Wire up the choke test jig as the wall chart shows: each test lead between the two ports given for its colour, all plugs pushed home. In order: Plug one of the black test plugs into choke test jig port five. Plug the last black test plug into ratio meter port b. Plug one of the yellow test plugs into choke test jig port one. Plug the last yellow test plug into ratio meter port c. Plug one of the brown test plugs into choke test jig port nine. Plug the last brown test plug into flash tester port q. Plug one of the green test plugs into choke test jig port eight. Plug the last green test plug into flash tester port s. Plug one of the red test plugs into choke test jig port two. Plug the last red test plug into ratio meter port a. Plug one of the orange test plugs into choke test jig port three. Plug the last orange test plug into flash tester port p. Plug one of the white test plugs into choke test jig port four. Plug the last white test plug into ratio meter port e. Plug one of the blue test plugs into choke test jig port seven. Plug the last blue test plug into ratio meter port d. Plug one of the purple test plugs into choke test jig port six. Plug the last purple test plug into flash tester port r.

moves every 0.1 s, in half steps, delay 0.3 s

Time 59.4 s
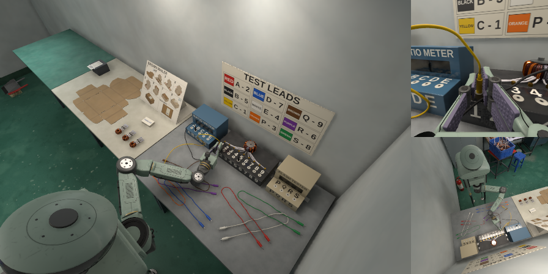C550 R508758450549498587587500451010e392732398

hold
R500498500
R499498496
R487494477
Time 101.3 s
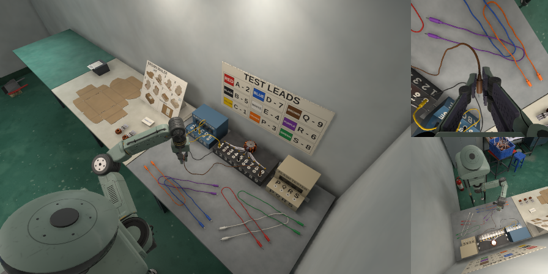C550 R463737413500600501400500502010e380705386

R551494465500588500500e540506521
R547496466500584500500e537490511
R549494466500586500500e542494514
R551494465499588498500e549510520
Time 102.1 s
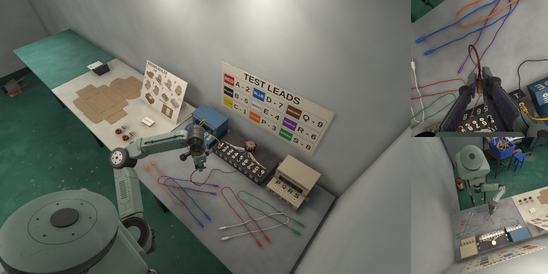C550 R484735398500600500475500597010e398705394

R551496465500586500500e552492505
R550494463500584500500e553490503
R552494462503586501500e561504506
R553496464505588502500e569510507
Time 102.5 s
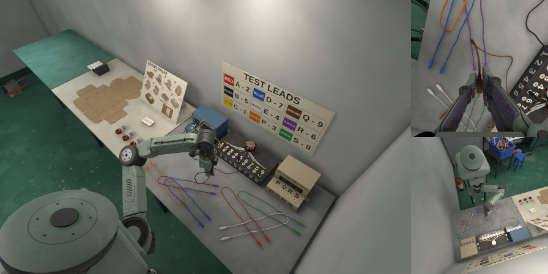C550 R495734391500600500538500592010e409704396

R552494462509586505500e562484493
R554492462515582505500e558468484
R557492460521584505500e562474484
R558494462525582503500e559486487
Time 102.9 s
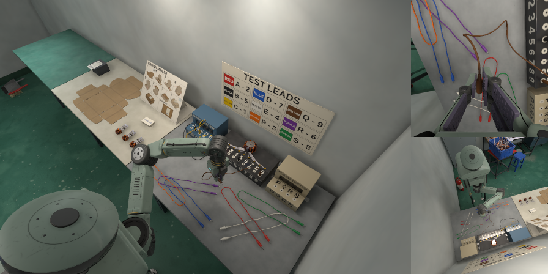C550 R504733384499600502582500557010e422704397

R561494459531580496500e553490488
R567492457535578491500e544492487
R572490454539576485500
R579490454541570479500e536508494
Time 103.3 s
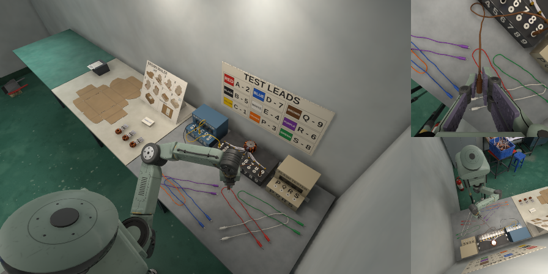C550 R518731374502598519600500491010e435699394

R596488460548554470500
R614488472553536460500e553508488
R622490499554520453500e557522491
R629492527555510448500e561544495
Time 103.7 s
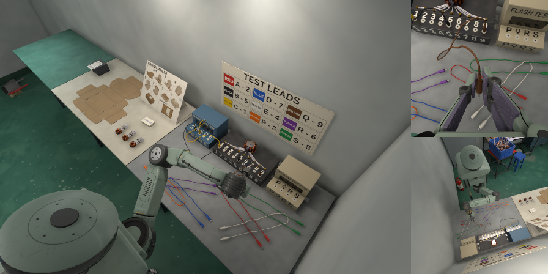C550 R534729365529587540581500442010e444698391

R626494552554502446500e552540495
R623502561552500447500e548536492
R608530561548502453500
R587564552540502460500
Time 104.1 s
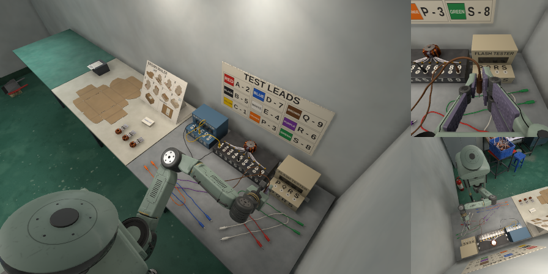C550 R557727365556557561573501432010e457702389

R554596534529502471500
R522606513517502483500
R504588505507500491500
R499566503
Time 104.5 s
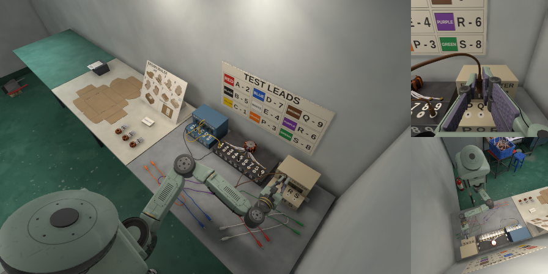C550 R582736378568508573573501432010e468712386

R498534501
R498512501
hold
hold
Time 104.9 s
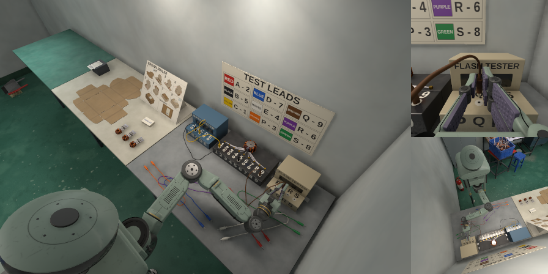C550 R584752378568501573573500432010e473724386

hold
hold
R501502502
R503506503
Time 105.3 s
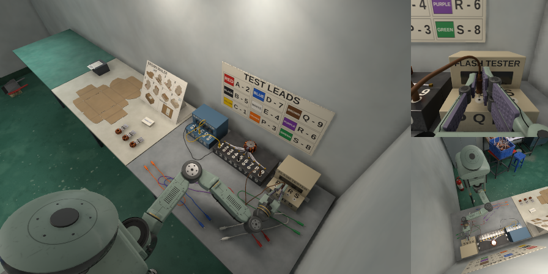C550 R583753379568501573573500432010e474725386

R503510501e500498500
R502512499
R500512500
R500512500
R500516500
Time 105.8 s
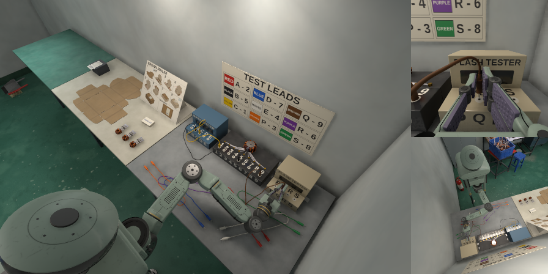C550 R584754379568501573573500432010e474725386

R501516502
R501518502
R501518502
R501520502
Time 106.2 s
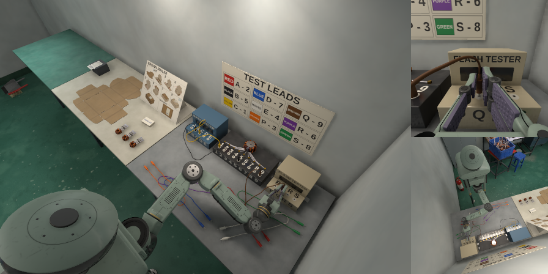C550 R584756379568500573573500432010e474726386

R501522502
R501524502
R501524502
R501518502
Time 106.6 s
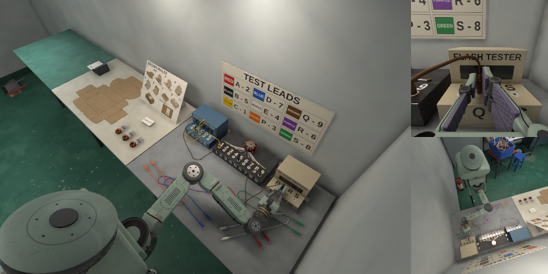C550 R584757379568499573573500432010e475727386

hold
hold
R501508502497502503510
R501500502497502503512
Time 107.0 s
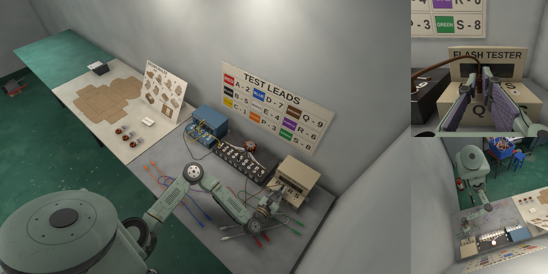C550 R584758379568499573573500432010e475728386

R501496502499500503500
hold
hold
R499500496
R484494482
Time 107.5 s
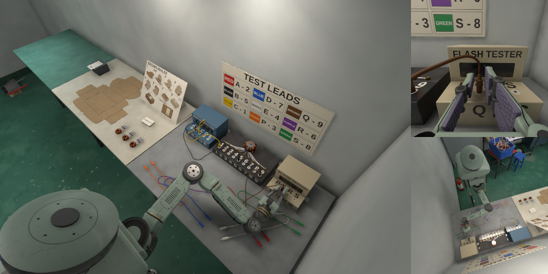C550 R584758379569500573573500431023e474727386

R466488462498500501500
R444478440487502499500e486484508
R429466425472504494514e482486509
R428450425454502488500
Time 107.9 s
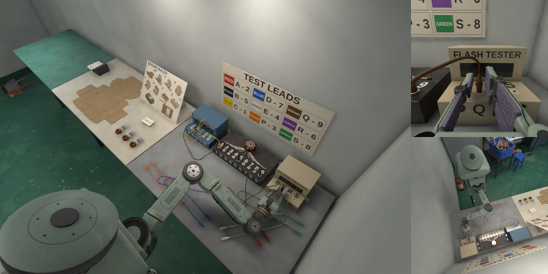C550 R583758377569501573573500431022e474727386

R433436428440500483500
R453414446433494477500
R478400459430486476500
R516412453428480481500e551490465
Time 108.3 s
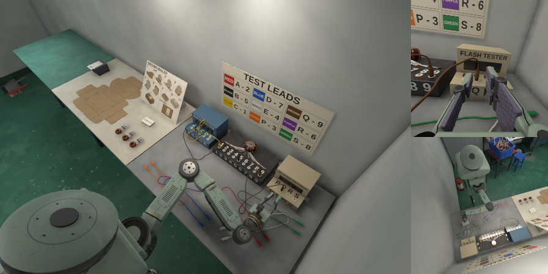C550 R571752365570509570571488431025e470725389

R549438438425476489500e571446440
R569468423425472500500e575422423
R574498421427468512500e570424415
R572526433428462520500e564436410
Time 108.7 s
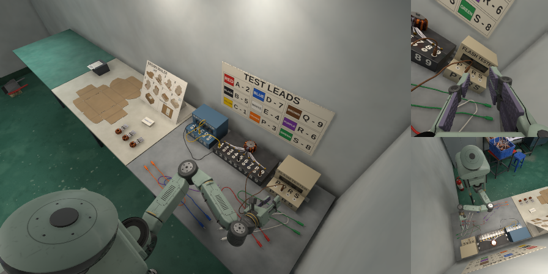C550 R564732352569535563570443457036e473728387

R566546450432458525500e561476416
R557564471434454528500e562510422
R548576485440452528500e549522433
R540576497445448528500e548526430
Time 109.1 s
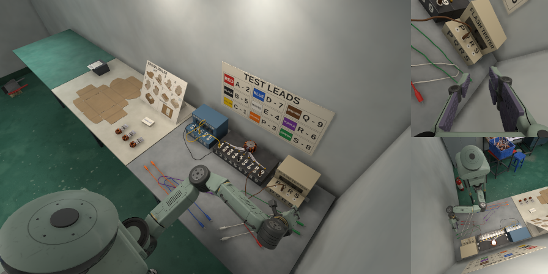C550 R579730336550571550578438509036e489712369

R535572501448448527500e546530426
R529564502461456522500
R525556503472464515500
R523550504478472511500
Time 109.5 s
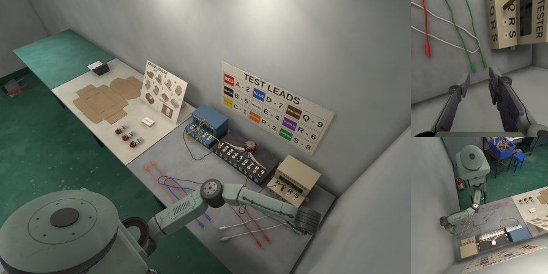C550 R590744332518596523574472561036e501715352

R521548505490484506500
R519540503
R512522504
hold
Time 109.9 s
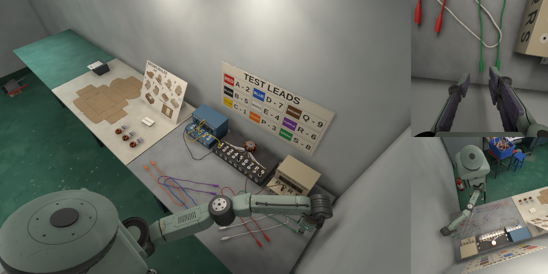C550 R596756332501600501556499583036e508719335

hold
hold
R492516507500502500486
R482530514500504500500
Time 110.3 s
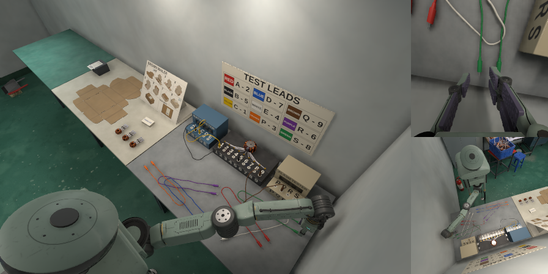C550 R598761332500600500554501584036e510720327

R475538518500504500500
R479538513500504500500
R486542508
R493540503
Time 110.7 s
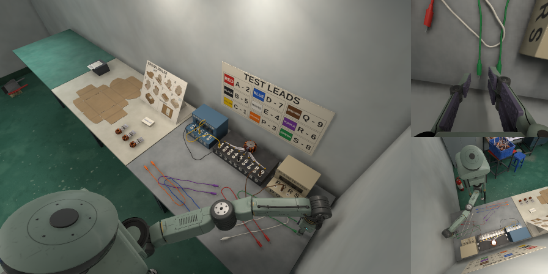C550 R596764334500600500555500583030e508724337

R496528501498500501495
R500514500
hold
hold
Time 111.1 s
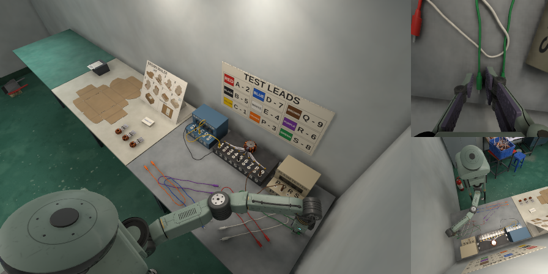C550 R593773335500600501556499583022e506731348

R500500500500500500483
hold
hold
hold
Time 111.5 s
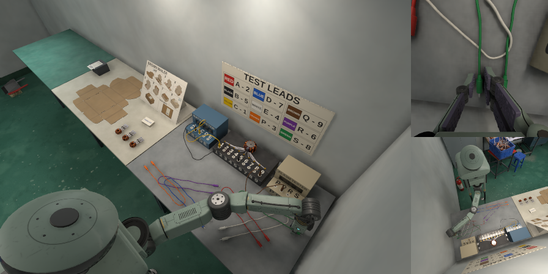C550 R593775335500600500557500583018e506732348

hold
hold
hold
hold
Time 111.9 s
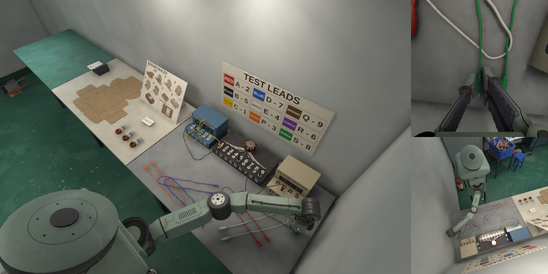C550 R593775335500600500557500583011e506732348

R500476500502510493500e492484518
R500446500503520486500
R499408503502534473500
R499384503502546463500
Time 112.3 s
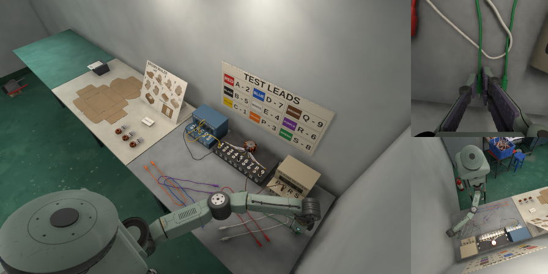C550 R593775335500600500557500583010e506732348

R496372501505548457500e451466571
R492368501505546457500e447462566
R488366503505544457500e451466556
R486370503505540459500e456470545
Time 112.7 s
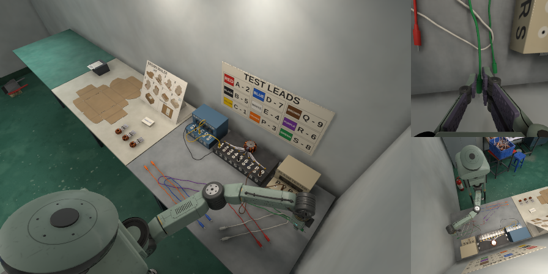C550 R593757336519598501573485567010e499726359

R483366505507538458500
R480366504510534460500
R478370504512532459500
R476372505512530461500e463476525
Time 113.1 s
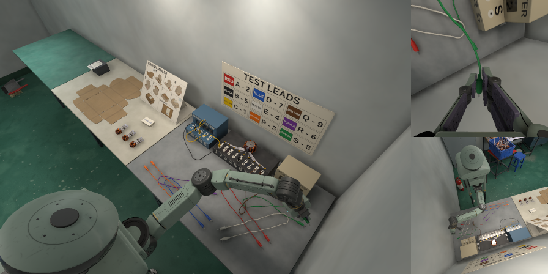C550 R591729336548588494582458540010e489718371

R475372508512528461500e466474522
R474370506512524461500e472476515
R474370506512522461500e477478511
R474368506515520462500e479476506
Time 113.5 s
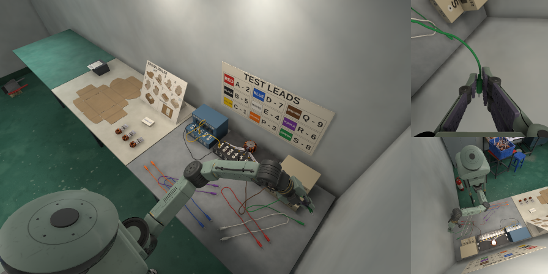C550 R586703337567573487574435518010e480713378

R475370508517516461500e485470500
R476372505517514461500e484472498
R475368508517512461500e487470494
R475370508517510461500e488466492
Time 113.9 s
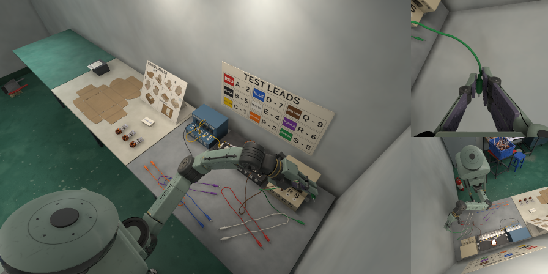C550 R580671338584550479550414496010e475707380

R474366506517506461500
R474372506516504464500
R474376506516502464500
R477392507514498469500
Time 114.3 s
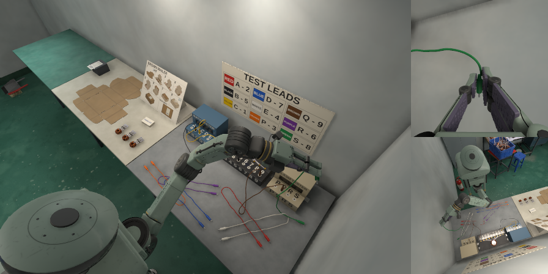C550 R574643340593528476523405480010e472700379

R483416507508496476500e490470487
R488442503504498483500
R496474501503498492500
R501494502501500497500
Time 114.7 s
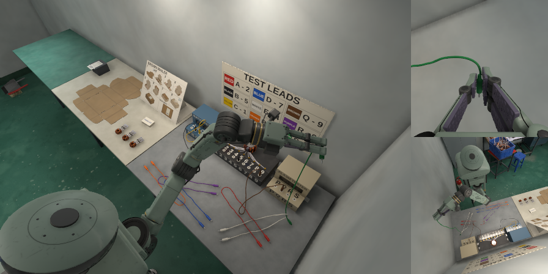C550 R569617341597507476499405469010e471692375

hold
hold
hold
hold
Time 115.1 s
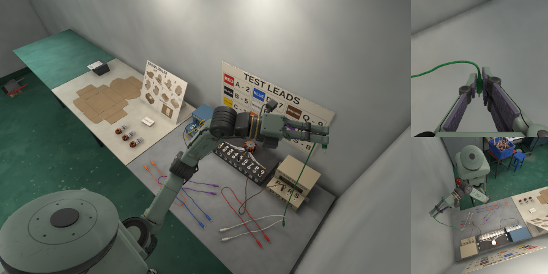C550 R567609341597500477493406466010e470689373

hold
hold
hold
hold
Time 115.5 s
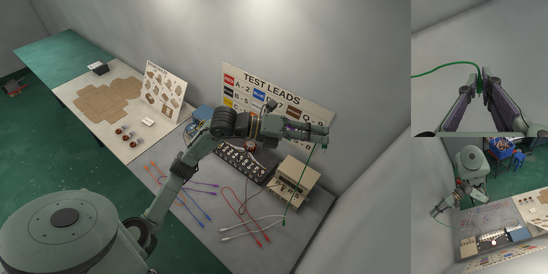C550 R567609341597500477492406467010e470689373

hold
hold
R496454501496500478500
R488404503489500455500
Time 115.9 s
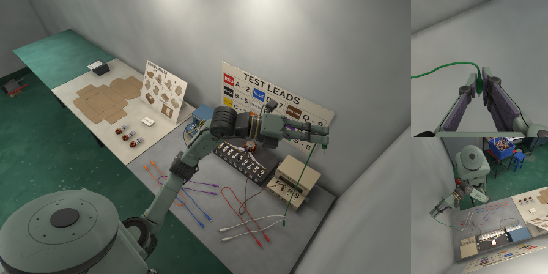C550 R567609341597500477492406467010e470689373

R472370505485500439500
R454356509483500429500e516512496
R439364513485500429500
R432388514486500437500
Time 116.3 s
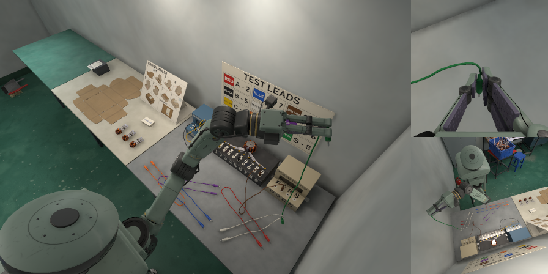C550 R566600342596485477478407470010e471690373

R443422514488500453500
R462454508492500469500
R481478505
R492492501500500494500
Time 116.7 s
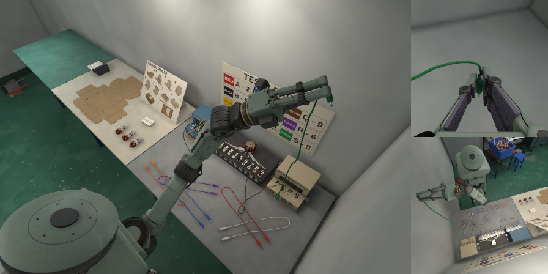C550 R555572344578440481438425479010e475692371

R497498499499500498500
hold
hold
hold
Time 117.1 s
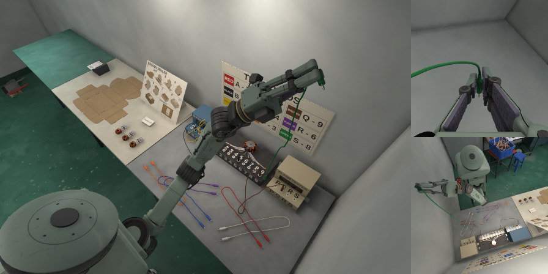C550 R550566346569429483428434482010e477693370

hold
hold
hold
hold
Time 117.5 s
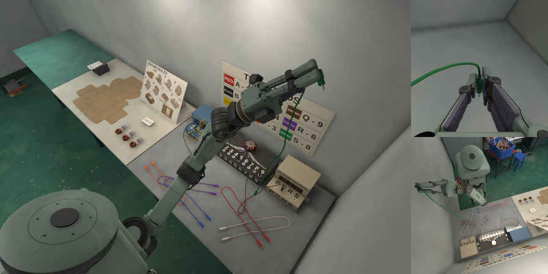C550 R550566345569429484427434482010e477693370

hold
hold
hold
hold
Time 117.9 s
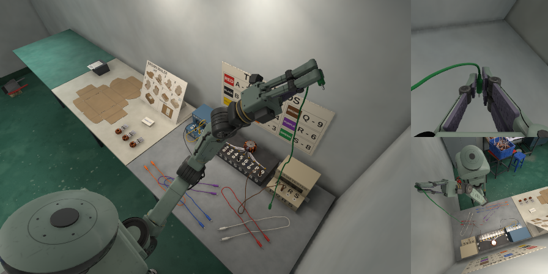C550 R550566345569429484428434482010e477693370

hold
hold
hold
hold
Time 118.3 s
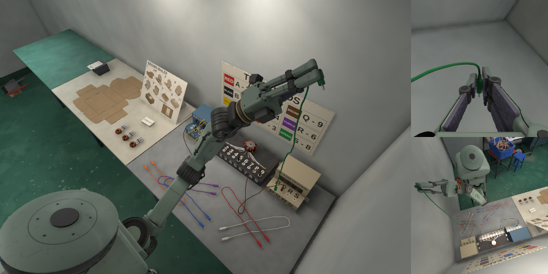C550 R550566345569429484428434482010e477693370

hold
hold
hold
hold
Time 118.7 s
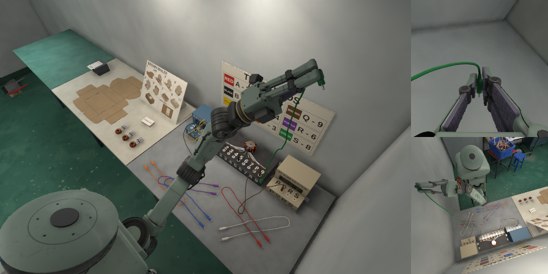C550 R550566345569429484428434482010e477693370

hold
hold
hold
hold
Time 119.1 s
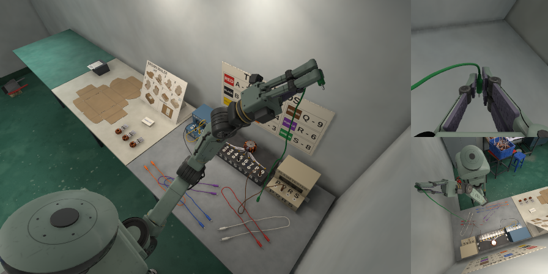C550 R550566345569429484428434482010e477693370

hold
hold
hold
hold
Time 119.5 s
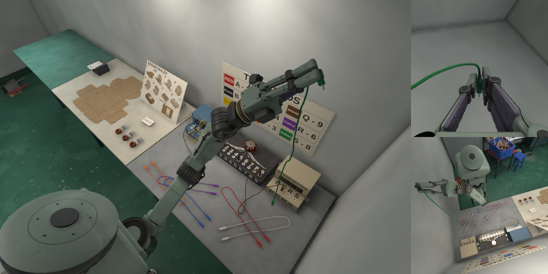C550 R550566345569429484428434482010e477693370

hold
hold
hold
hold
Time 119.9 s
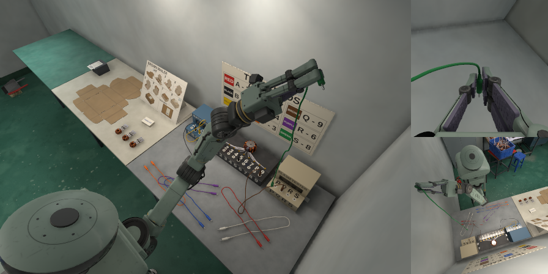C550 R550566345569429484428434482010e477693370

hold
hold
hold
hold
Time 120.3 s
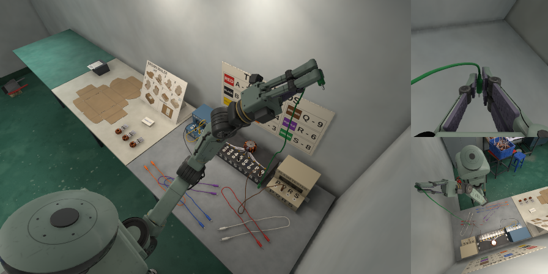C550 R550566345569429484428434482010e477693370

hold
hold
hold
hold
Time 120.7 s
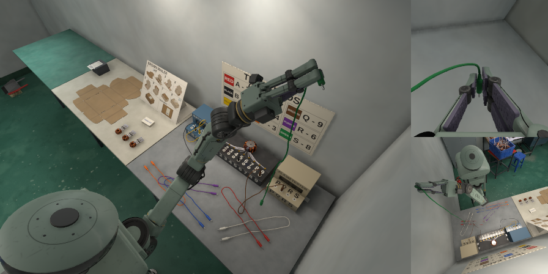C550 R550566345569429484428434482010e477693370

hold
hold
hold
hold
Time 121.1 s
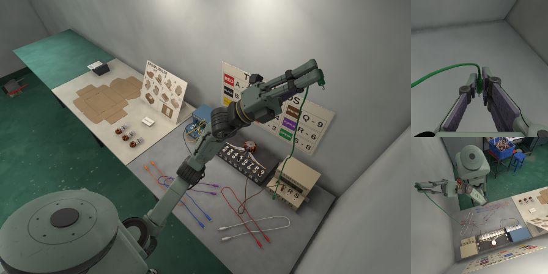C550 R550566345569429484428434482010e477693370

hold
hold
hold
hold
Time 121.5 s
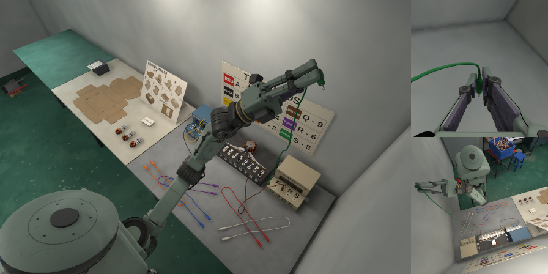C550 R550566345569429484428434482010e477693370

hold
hold
hold
hold
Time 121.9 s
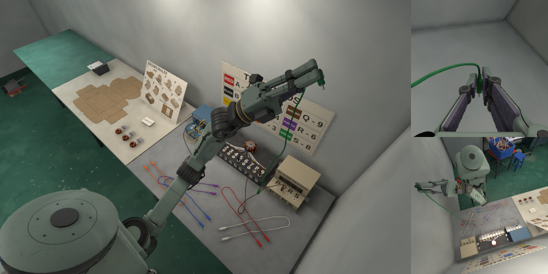C550 R550566345569429484428434482010e477693370

hold
hold
hold
hold
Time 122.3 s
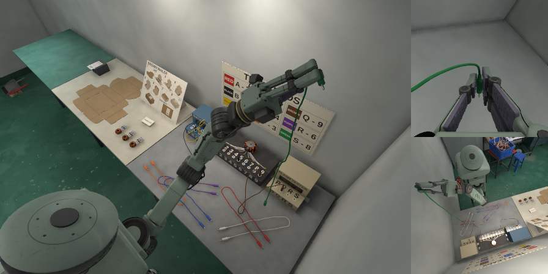C550 R550566345569429484428434482010e477693370

hold
hold
hold
hold
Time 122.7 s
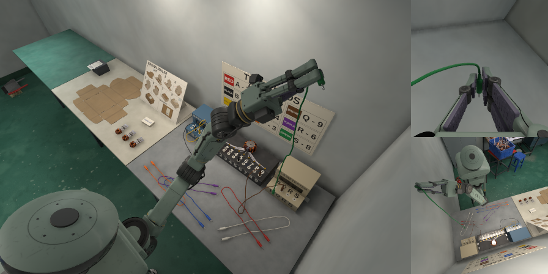C550 R550566345569429484428434482010e477693370

hold
hold
hold
hold
